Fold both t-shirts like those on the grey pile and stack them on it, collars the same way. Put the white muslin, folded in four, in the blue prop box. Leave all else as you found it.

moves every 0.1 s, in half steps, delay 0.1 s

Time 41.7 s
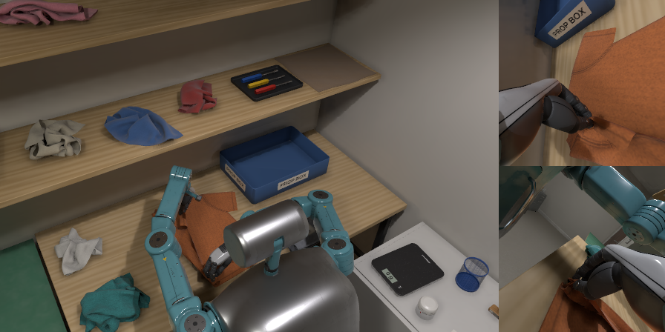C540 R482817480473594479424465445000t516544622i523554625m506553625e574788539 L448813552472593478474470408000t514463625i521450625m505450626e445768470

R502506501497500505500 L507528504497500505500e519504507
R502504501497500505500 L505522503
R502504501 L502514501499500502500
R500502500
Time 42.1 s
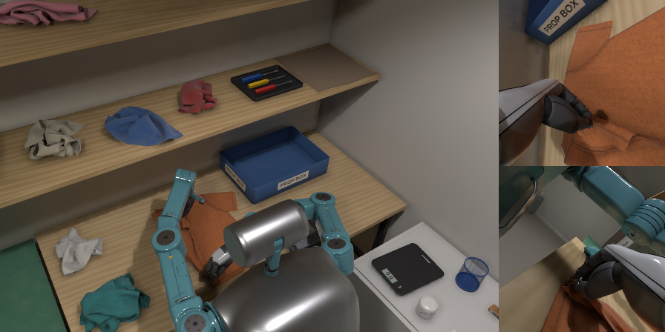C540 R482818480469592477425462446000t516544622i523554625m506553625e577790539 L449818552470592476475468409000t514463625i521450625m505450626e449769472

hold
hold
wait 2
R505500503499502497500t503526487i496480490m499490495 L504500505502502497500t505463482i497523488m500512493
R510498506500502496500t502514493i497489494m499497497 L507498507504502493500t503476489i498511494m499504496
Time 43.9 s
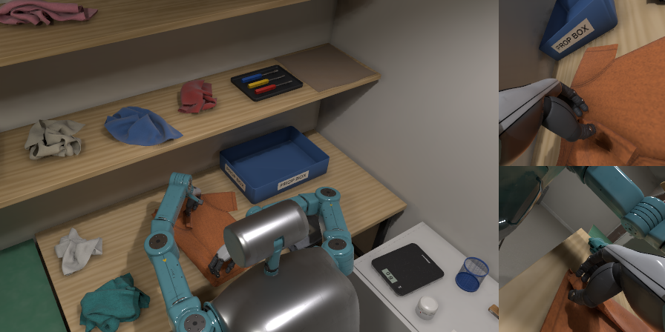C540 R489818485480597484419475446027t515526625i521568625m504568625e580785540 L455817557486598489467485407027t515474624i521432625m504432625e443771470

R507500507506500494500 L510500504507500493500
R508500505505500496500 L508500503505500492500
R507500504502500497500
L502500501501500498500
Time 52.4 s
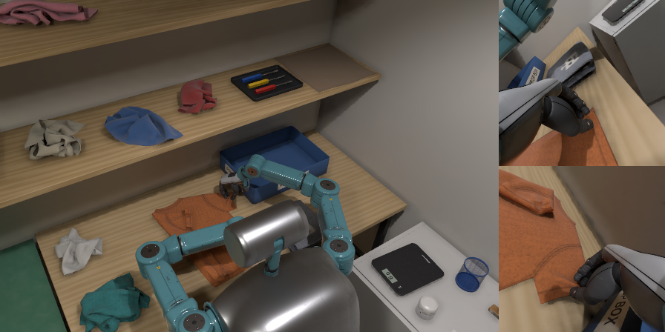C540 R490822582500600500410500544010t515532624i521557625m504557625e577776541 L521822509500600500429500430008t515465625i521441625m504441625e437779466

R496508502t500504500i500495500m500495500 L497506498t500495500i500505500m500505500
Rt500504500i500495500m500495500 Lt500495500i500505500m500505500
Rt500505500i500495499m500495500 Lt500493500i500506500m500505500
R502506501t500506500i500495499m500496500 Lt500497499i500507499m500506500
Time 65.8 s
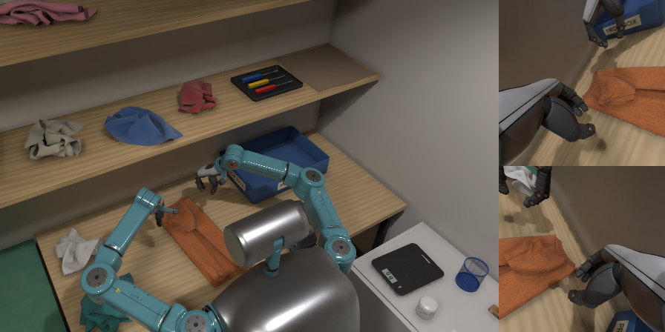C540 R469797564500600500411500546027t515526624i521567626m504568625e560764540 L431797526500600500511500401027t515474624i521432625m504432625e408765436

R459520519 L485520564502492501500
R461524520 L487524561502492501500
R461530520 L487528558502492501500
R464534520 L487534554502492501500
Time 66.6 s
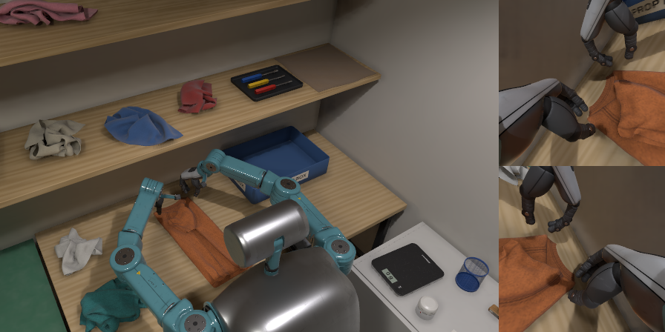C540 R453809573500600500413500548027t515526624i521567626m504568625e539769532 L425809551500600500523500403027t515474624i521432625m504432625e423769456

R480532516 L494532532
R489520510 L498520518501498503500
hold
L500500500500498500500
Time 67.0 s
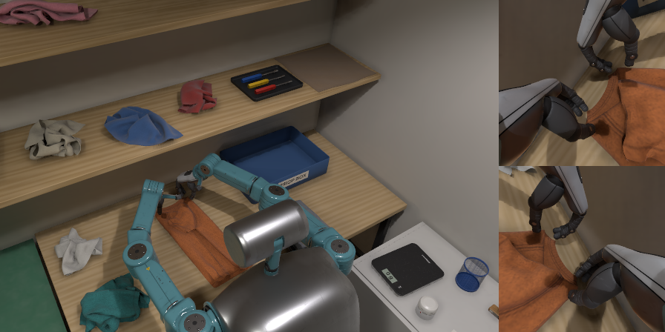C540 R449816576500600500412500548027t515526624i521567626m504568625e530771526 L424816557500600500526500403027t515474624i521432625m504432625e430772461

hold
L498500499500500500500
R500502500 L500500500
R499508497 L501508498
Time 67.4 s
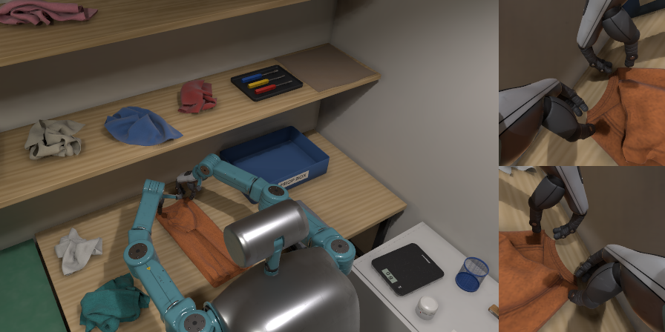C540 R449816576500600501413499548027t515526624i521567626m504568625e530771526 L424816557500600500526500404027t515474624i521432625m504432625e430772461

R499516497 L504516498
R501520498 L502522497
R501520498 L502520497
R501514498 L501514498
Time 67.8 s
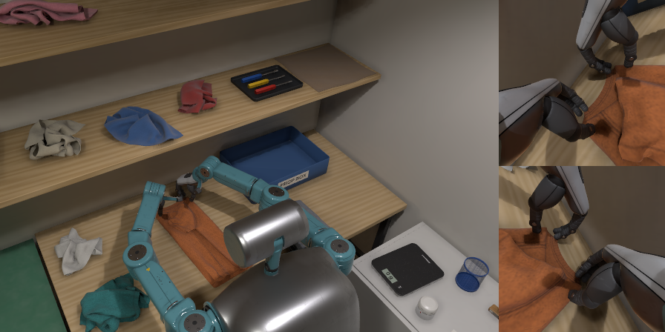C540 R449819575500600501413500548027t515526624i521567626m504568625e531773526 L424819557499600500526500404027t515474624i521432625m504432625e429774461

R501508498 L503508499
R500506500 L502506501
R500508500 L500506500
R500506500t499501501 L500508500
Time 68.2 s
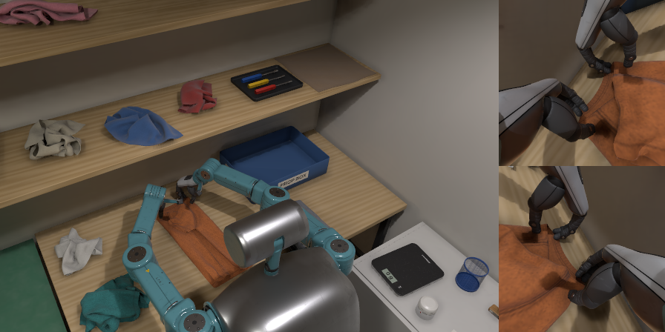C540 R449821575500600501413499549027t515526624i521567626m504568625e532774527 L425821557499600500526500404027t515474624i521432625m504432625e429775460

R500506500
R499508502
hold
hold
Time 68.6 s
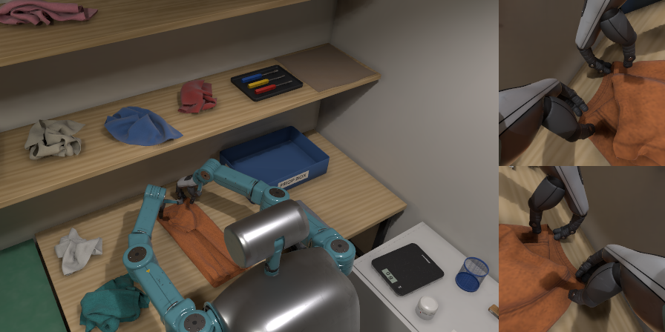C540 R449821575500600501413499549026t515526625i521567626m504568625e531774526 L425821556499600500526500404026t515474624i521432625m504432625e429775461

R502508501t500504500i500496500m500498500 Lt501498500i500503500m500502500
Rt500507500i500494500m500495500 L499506497t500496500i500505500m500504500
R504508500i500494500 L500506496i500505500m500504500
R506508499t500507499i500494500m500495500 L500508496t500496500i500505500m500504500
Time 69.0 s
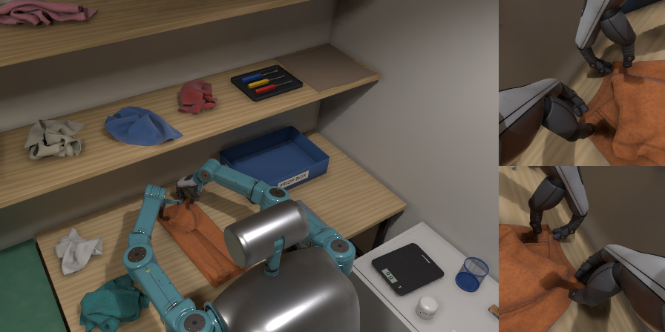C540 R449821575500600501413500548022t515528625i521564626m504566625e532774527 L425821556500600500526500404023t515472624i521435625m504434625e429775460

R506508499t500507499i500494500m500495500 L500508496t501497500i500505500m500504500
R506508499t500506499i500494499m500495500 L500508493t501497500i500506500m500504500
R506508499t500505500i500493500m500495500 L500508493t501497500i500506499m500505500
R506508499t500505500i500494500m500494500 L502508494t501497500i500507499m500505500
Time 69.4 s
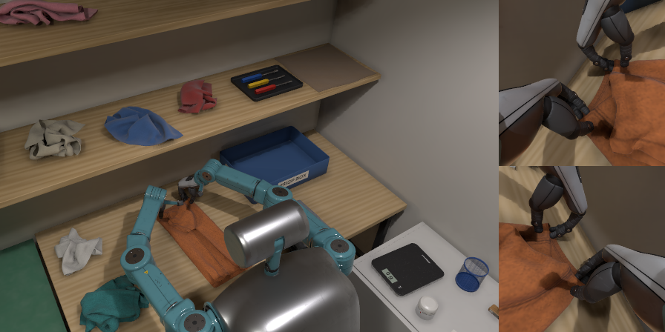C540 R450821574500600501413499549009t515534625i521557626m504560626e535775529 L425821555499600500526500404013t514468624i521440626m504439625e427776459

R504508500t500505500i500494500m500494500 L502508494t500497501i500506500m500505500
Rt500506499i500493498m500493499 Li500505500m500505500
R502508501t500505500m500493499 Lt500497501i500506500m500505500
Rt500503499i500497499m500493499 L498510499t501496500i500506499m500506500
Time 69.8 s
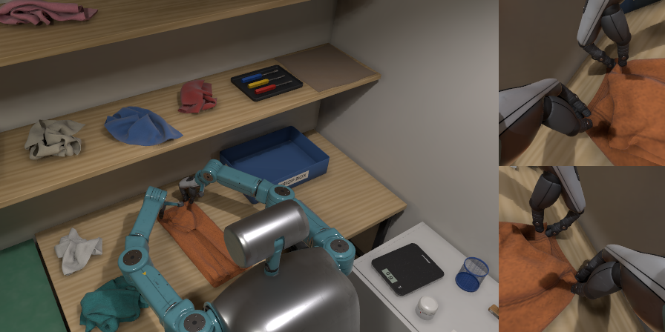C540 R451821574500600501413499549001t515537625i521551626m504555626e536775530 L426821554499600500526500404003t514463624i521447626m504444626e426776458

R502508501t500503499m500493499 Lt501494500i500506499m500506500
Rt501512496i499492497m500496497 L497510498t501496500m500507499
Rt502525491i498484493m501492495 Lt501489497i499508497m500505497
Rt504537483i496477488m501489493 L497510498t503475490i498516493m501510494
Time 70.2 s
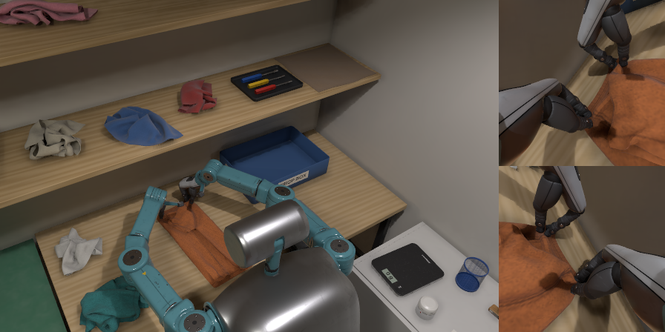C540 R451821574500600501413499548000t515537625i522550625m504551627e536775530 L426821554499600500526501403000t515463626i522449626m504448627e426776458

Rt505539481i497475487m501488493 Lt505464482i496524488m502514492
L497508498t506461480i498526486
L497508498
Rt506538481 Li497526486
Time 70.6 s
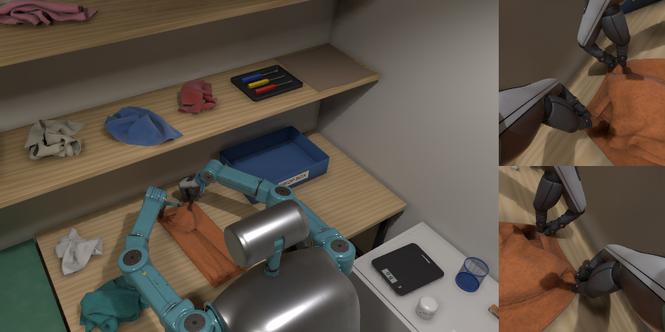C540 R451821574500600501412499548000t514539625i521549625m501550625e537775530 L426821554499600500526500403000t514462625i521449626m502452625e426776458

hold
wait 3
R504496498498502499500 L500498496
R509484494 L505486492
R511474490 L509474487
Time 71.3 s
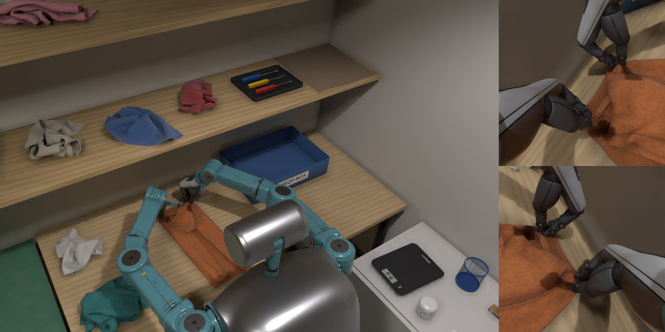C540 R451820573500600500413500549000t514539625i522549625m502550625e537775530 L426820553500600500526500403000t515461625i522449626m503454624e425776457

R512466484 L511466483
R515464481 L512464481
R515466481502500501500 L515466481502500501500
R517466480 L517466477
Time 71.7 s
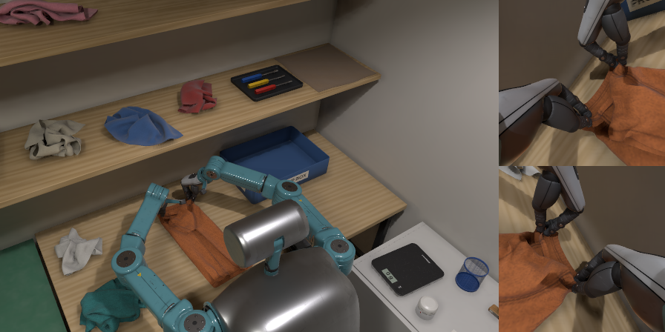C540 R454813570500600500413500549000t514539625i522549625m502550625e542773533 L428813550499600500526500404000t515461625i522449626m503454624e422773455

R518466479502500501500 L518466476503500502500
R519468477503500502500 L517468477
R518472476 L517472477502500501500
R516476479501500503500 L517476480502500501500
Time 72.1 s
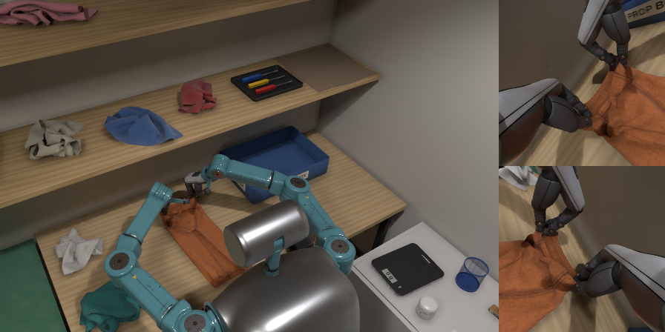C540 R458806565498600503413497549000t514539625i522549625m502550625e549770537 L432806545498600503526503404000t515461625i522449626m503454624e419770451

R514480483 L514480483502500501500
R508488491500500500500 L508488488
R502496497
hold
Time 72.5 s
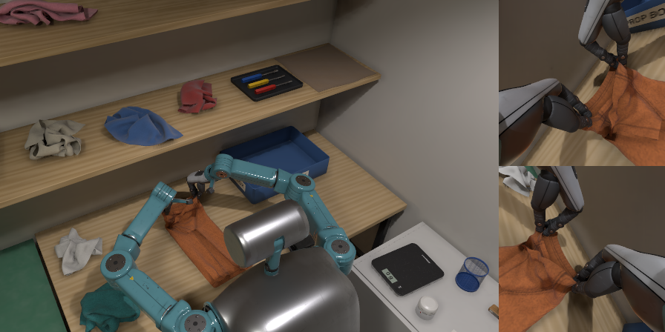C540 R460802562497600504413496549000t514539625i522549625m502550625e554769538 L434803542497600504526505404000t515461625i522449626m503454624e417769449

hold
hold
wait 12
R507492493502500501500 L507492493
R514486483 L514484485502500501500e492486490
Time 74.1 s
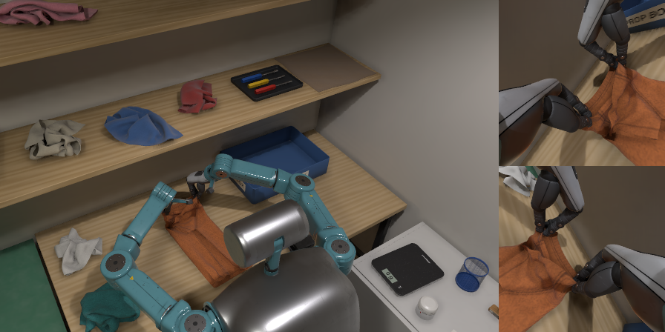C540 R460803562497600503413496549000t514539625i522549625m502550625e553769538 L434803542497600504526504404000t515461625i522449626m503454624e417769449

R518478479502500501500e525486506 L518478479
R519476477502500501500e525482506 L518478476502500501500
R522474473503500502500 L519476474502500501500
R523476472 L523474472503500502500
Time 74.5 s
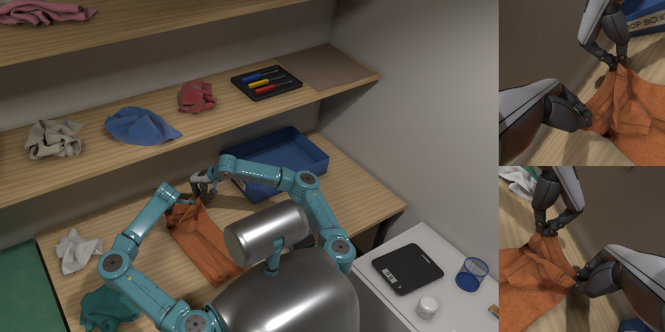C540 R464798558496600505413494549000t514539625i522549625m502550625e558766539 L438799538496600505526506404000t515461625i522449626m503454624e415766447

R523472472502500501500 L524472470
R522472469502500501500 L524472470501502503500
R524474470503500502500 L523472472501502503500
R524474470 L523472472502500501500
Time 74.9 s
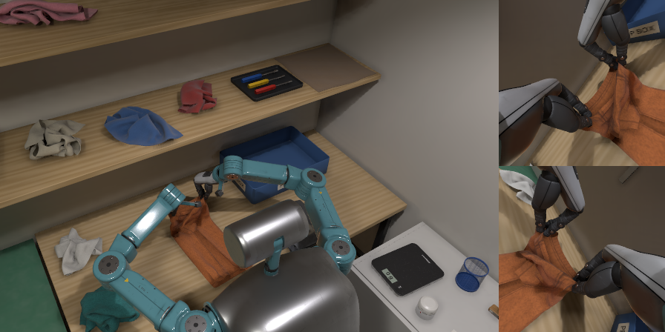C540 R468793552495600507413492548000t514539625i522549625m502550625e563764540 L443793532495600507526508404000t515461625i522449626m503454624e413763444

R522474473502498501500 L522474473502500501500
R519476474502498501500 L521476475502500501500
R517480477502500501500 L518478479502500501500
R515482481 L516482482
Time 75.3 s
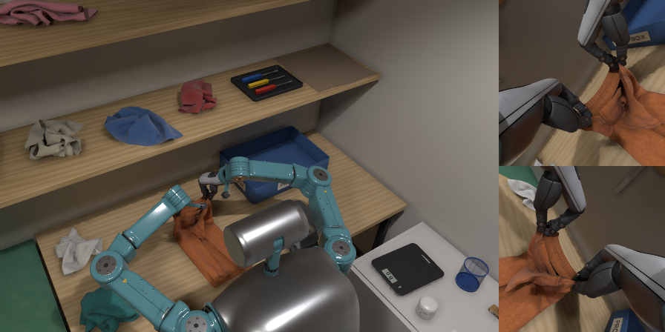C540 R473788546493599509413490548000t514539625i522549625m502550625e567762541 L448788526493599509525510404000t515461625i522449626m503454624e412761442

R509488489 L509490489
hold
L500500500500500500500
hold
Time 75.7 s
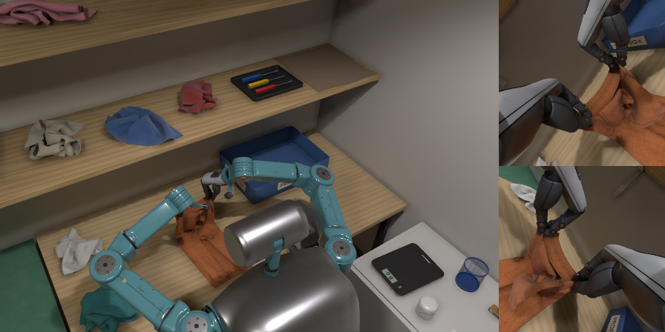C540 R475785543493599510413489548000t514539625i522549625m502550625e569761541 L450785523493599509525511404000t515461625i522449626m503454624e412759442

L500500500
hold
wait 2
R500502500e506494499 L500502500
Re504492498
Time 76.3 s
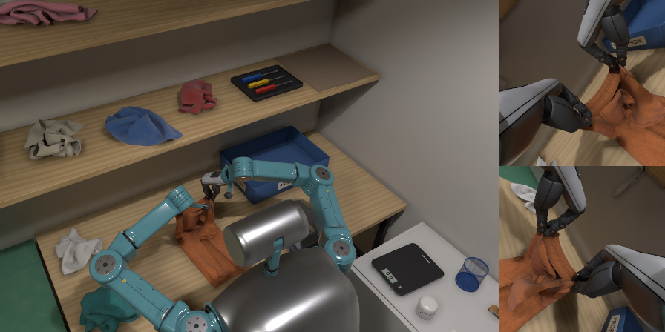C540 R475785543493599509413489548000t514539625i522549625m502550625e569761541 L450785524493599509525511404000t515461625i522449626m503454624e412759442

Re507492497 Le502488494
Re505494496 Le503486492
R500502500e506490494 Le503486492
Re507486493 L500502500e505488492
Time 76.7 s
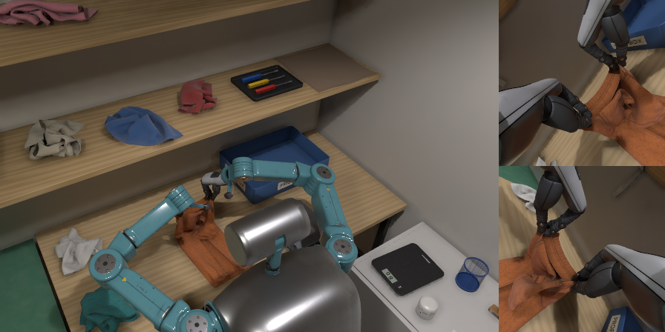C540 R475785543493599509413489548000t514539625i522549625m502550625e570759540 L450785524493599509525511404000t515461625i522449626m503454624e413757441

Re508484491 Le505486492
Re508482491 L500502500e506482490
Re508482491 Le506480490
Re508480488 Le508480488
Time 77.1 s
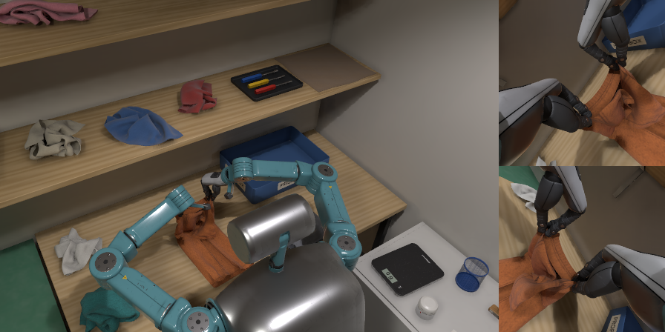C540 R475785543493599509413489548000t514539625i522549625m502550625e571755538 L450785524493599509525511404000t515461625i522449626m503454624e414754439

R500502500e508478488 Le508478488
Re508478488 Le508478488
Re508480488 Le508480491
Re506478487 Le508480491
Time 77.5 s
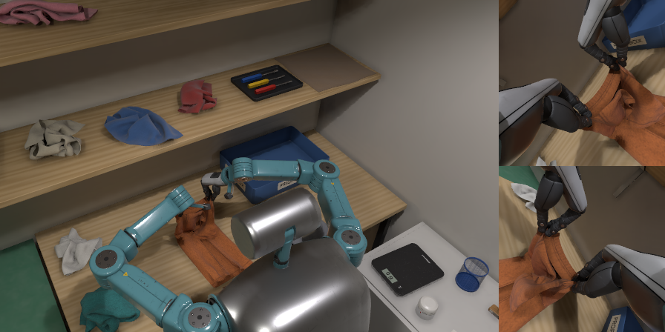C540 R475785543493599509413489548000t514539625i522549625m502550625e572750536 L450785524493599509525511404000t515461625i522449626m503454624e416749437

Re506478487 Le508478491
Re505478489 Le508478491
R500500500e505480489 Le508480491
Re503478488 Le510480492
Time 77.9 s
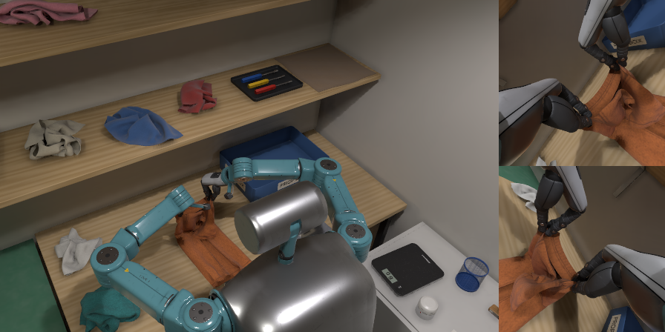C540 R475786543493599509413490548000t514539625i522549625m502550625e573746533 L450785524493599509525511404000t515461625i522449626m503454624e417745435

Re503476488 Le510476492
Re503476488 Le510476492
R500500500e503478488 L500500500e510476492
Re502480489 Le509478494
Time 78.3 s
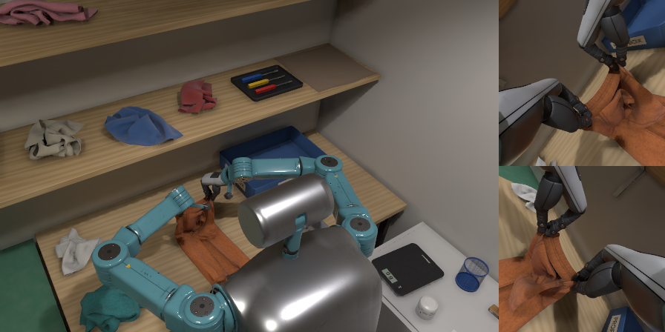C540 R475785543493599509413490548000t514539625i522549625m502550625e573741530 L450785524493599509525511404000t515461625i522449626m503454624e420740433

Re503484492 Le508484495
R500498500e503488495 Le505490496
Re502492497 L500496500e504492498
Le503494499
